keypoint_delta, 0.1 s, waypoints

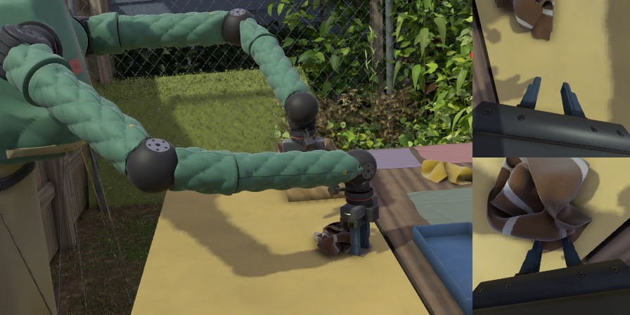R 259 665 1472, 0 100 1, 63 -1 78, 35. L 148 551 1667, 0 100 0, -99 0 14, 38. Base. Camera 679, -2 27 96, 100 8 0

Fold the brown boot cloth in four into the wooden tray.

R500502501497500494502501502 L500500500 B500500500
